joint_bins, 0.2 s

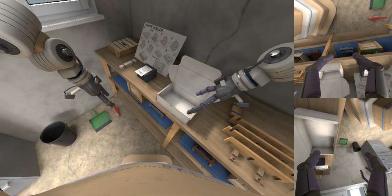R joints 118 61 -101 133 -58 16 27, 337 -202 198, 15 49 -86, -80 57 18, 120, tips 0 -69 146, 0 68 147. L joints 117 38 -99 125 -69 10 35, 365 168 181, 17 -24 -95, 82 57 0, 50, tips 0 33 146, 0 -33 146. Torso joints 470. Base. Head 0 52. Camera 99 0 532, 61 0 -79, 0 -100 0

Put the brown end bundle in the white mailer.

119 183 129 130 146 156 102 254 128 127 128 128 128 128 128 128 128 127 128 128 128 100 128 128 128 128 128 128 128 128 128 128 128 128
